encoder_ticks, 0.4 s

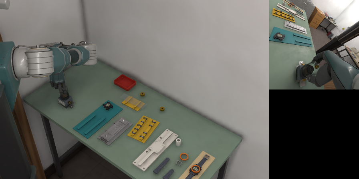R joints 57 28 -86 69 87 -99 -149, 450 -148 905, 1 2 -100, -98 -17 -1, 39, tips 16 19 124, 23 74 125, 6 71 125, -10 43 56, -22 42 51. Torso joints 895. Base. Camera -1030 -466 2241, 73 -3 -68, -6 -100 -2
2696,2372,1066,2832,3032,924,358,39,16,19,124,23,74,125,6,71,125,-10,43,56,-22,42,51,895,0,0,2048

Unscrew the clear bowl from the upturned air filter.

2750,2342,934,2909,2914,898,133,24,17,35,121,23,66,123,6,66,123,-10,43,56,-21,41,52,895,0,0,2048
